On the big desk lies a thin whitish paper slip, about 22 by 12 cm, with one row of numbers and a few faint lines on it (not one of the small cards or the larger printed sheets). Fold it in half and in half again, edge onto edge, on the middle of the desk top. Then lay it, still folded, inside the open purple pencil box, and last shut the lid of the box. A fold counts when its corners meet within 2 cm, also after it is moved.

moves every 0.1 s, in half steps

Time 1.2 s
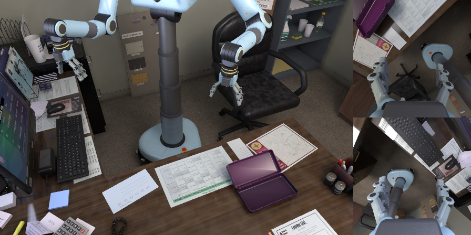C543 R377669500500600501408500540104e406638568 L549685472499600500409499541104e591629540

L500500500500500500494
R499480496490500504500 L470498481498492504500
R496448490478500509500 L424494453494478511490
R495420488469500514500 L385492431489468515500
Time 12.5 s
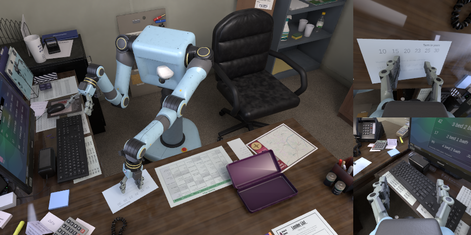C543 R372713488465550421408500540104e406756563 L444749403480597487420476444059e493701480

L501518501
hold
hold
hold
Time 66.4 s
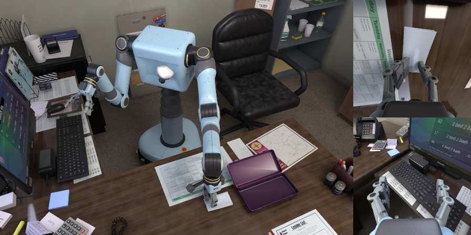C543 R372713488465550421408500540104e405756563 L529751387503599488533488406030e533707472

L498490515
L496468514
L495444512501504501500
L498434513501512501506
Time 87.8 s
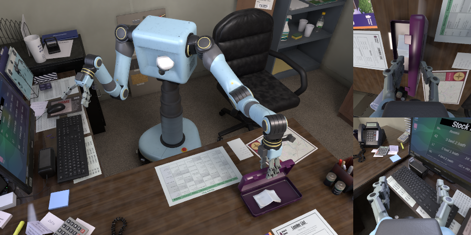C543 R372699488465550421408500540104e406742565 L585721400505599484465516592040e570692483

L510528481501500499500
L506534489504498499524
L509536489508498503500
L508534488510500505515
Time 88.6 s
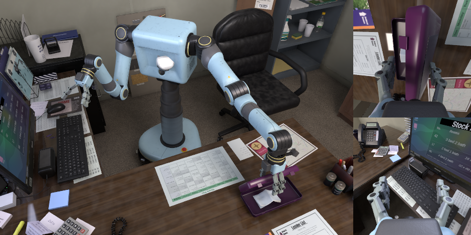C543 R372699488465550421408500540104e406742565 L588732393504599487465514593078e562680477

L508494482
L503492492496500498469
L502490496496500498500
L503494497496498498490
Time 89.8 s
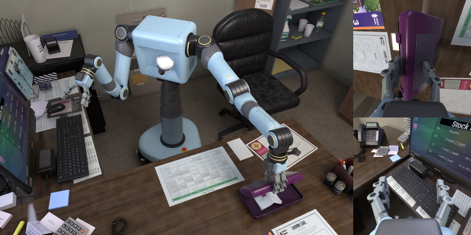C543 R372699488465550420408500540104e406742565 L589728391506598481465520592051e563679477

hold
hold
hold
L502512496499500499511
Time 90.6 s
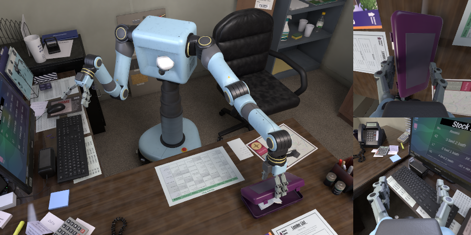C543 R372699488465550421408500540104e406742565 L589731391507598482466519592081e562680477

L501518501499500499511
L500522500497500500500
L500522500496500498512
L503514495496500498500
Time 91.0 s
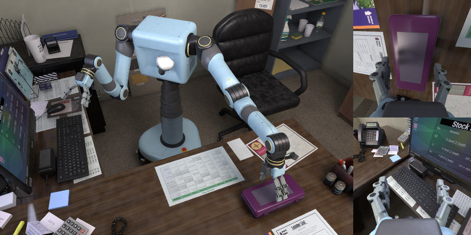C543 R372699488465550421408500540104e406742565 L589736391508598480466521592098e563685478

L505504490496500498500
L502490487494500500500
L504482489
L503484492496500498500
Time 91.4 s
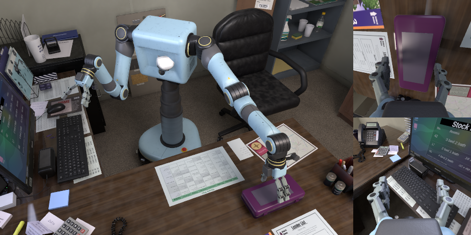C543 R372699488465550421408500540104e406742565 L590734388508597478466524591098e563682478

hold
hold
hold
hold
L503496497497500500483
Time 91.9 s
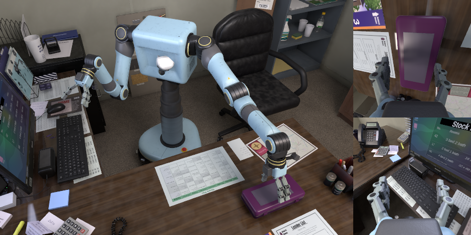C543 R372699488465550421408500540104e406742565 L590734388509597477466525591098e563682478

L506492495496500498467
L506490492493500498500
L505492493492500497462
L506494492492500497500
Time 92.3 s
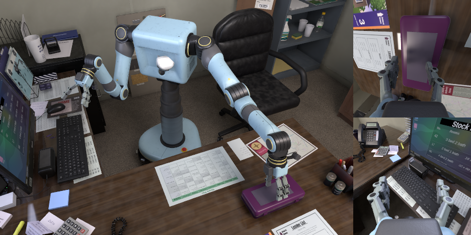C543 R372699488465550421408500540104e406742565 L591732386510596473466529590058e564685478

L507496493493502495473
L506494492493502498500
L506498492493500498473
L508498491493500498500
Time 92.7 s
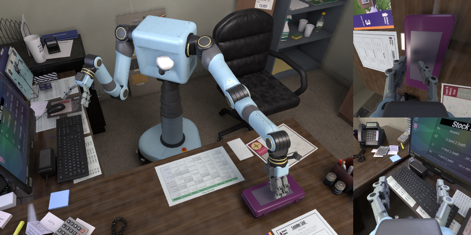C543 R372699488465550421408500540104e406742565 L592732385512594468467534588025e565687479

L508502491492500497475
L508510488
L508522488
L502528490
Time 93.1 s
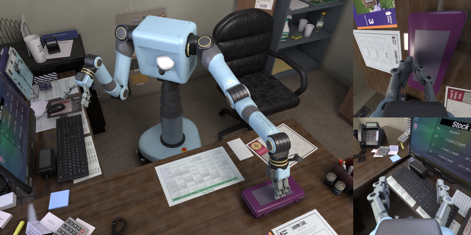C543 R372699488465550421408500540104e406742565 L593734382513593465468537587000e564686479

L499528499
L495520512507500502500
L493510525515500505500
L487506533519500507500
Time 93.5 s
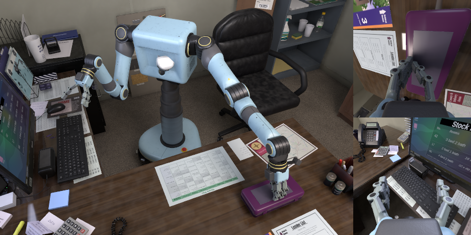C543 R372699488465550421408500540104e406742565 L593737384512594469467533589000e563683478

L485506532517500507500
L490506522
hold
hold
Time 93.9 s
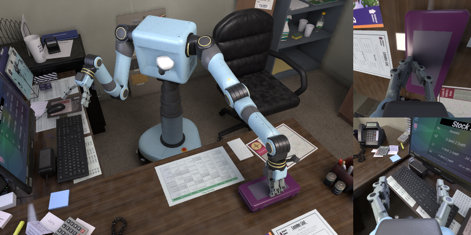C543 R372699488465550421408500540104e406742565 L591738388509596475467526590000e563685478

hold
hold
hold
L501514501
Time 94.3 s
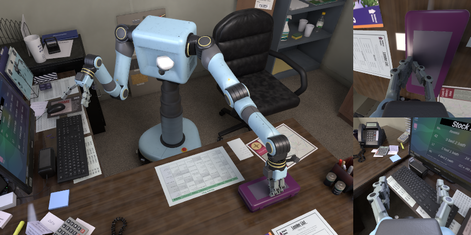C543 R372699488465550421408500540104e406742565 L591738388509597475467526591000e563685478

L501524501500500500500
L500532500
R501500499501500499500 L500536500500500500500
R501500499500500500500 L503504497500500500510
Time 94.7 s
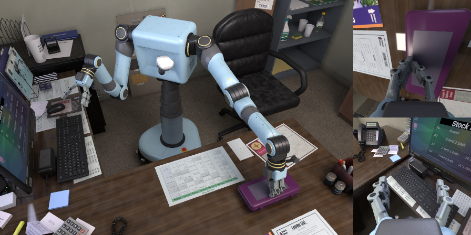C543 R372699489465550421408500540104e406742565 L591739388509596475467527590000e563685478

L501502499500500500505
hold
hold
hold
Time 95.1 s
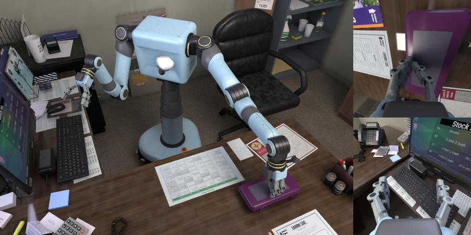C543 R372699488465550420408500540104e406742565 L591739387509596475467527590000e563685478

L500490503
L498476504500500500515
L495466510500500500500
L493464517503500500530
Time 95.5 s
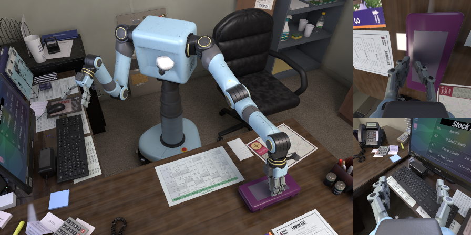C543 R372699488465550420408500540104e406742565 L591734389509596475467527590019e565687479

L493466519504500502500
L495468518504500502522
L493470519504500502500
L492470518504500502525
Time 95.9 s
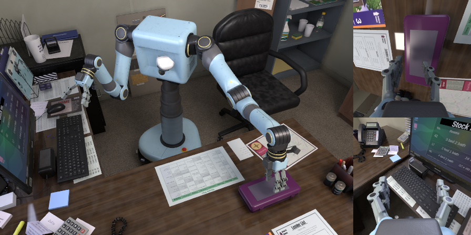C543 R372699488465550420408500540104e406742565 L589728392509597477466524591050e567689481

L492470518504500502500
L493470517504500502526
L495474518504500502500
L495476515504500502500
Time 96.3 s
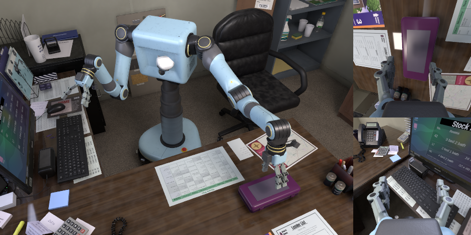C543 R372699488465550420408500540104e406742565 L588722396508598480466522592080e568690482

L496484511
hold
hold
hold
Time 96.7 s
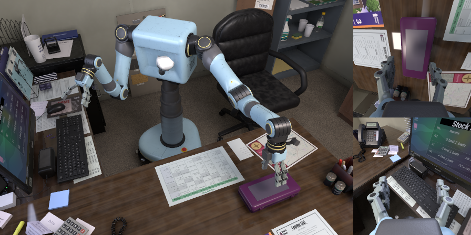C543 R372699488465550420408500540104e406742565 L588721397507598481466521592080e569690482

hold
hold
hold
hold
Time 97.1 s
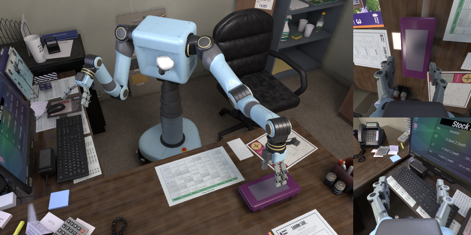C543 R372699488465550420408500540104e406742565 L588721397507598481466521592080e569690482

hold
hold
hold
hold
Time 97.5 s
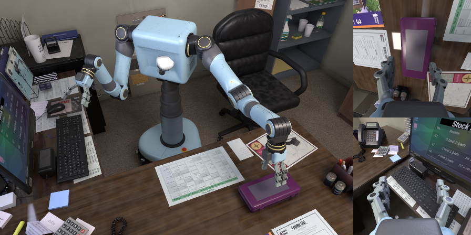C543 R372699488465550420408500540104e406742565 L588721397507598481466521592080e569690482

done
